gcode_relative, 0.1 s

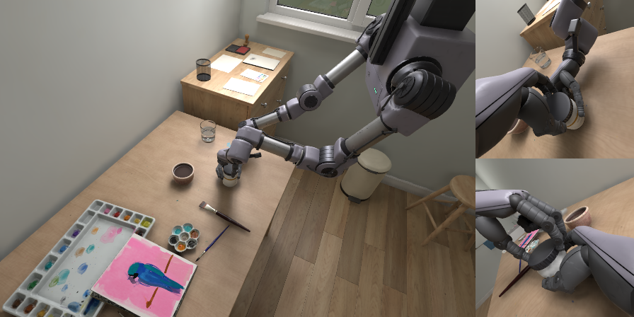R 518 129 47, -24 92 -31, 97 25 0, 53, tips 15 12 124, 23 79 125, 5 81 125, -12 43 56, -28 41 51. L 518 123 91, 0 0 -100, -52 86 0, 57, tips 11 -9 124, 24 -81 125, 5 -81 125, -11 -40 62, -27 -37 56. Base. Camera 410 861 902, 8 -70 -71, -98 -18 7

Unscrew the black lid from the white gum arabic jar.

T1 G91 G1 X0.0 Y0.0 Z0.0 A0.0 B0.0 C0.0 S38.7
T2 G91 G1 X0.2 Y-0.4 Z0.4 A0.0 B0.1 C0.4 S58.0
